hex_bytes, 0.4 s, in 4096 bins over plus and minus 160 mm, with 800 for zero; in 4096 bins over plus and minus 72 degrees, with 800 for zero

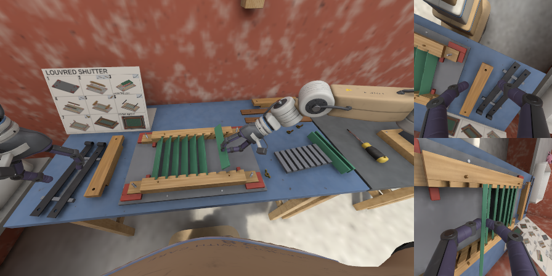R 72 430 307, -68 73 -5, -72 -69 -7, 1, tips 0 -8 145, 0 10 147. L -388 342 171, 0 100 0, -85 0 -52, 53, tips 0 35 146, 0 -35 146. Base. Camera 530, 0 76 65, 100 0 0

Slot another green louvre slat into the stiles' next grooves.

80479D8B37F97FE809FFF8008008008008008008038007FF800800800931800800800800800800800800800
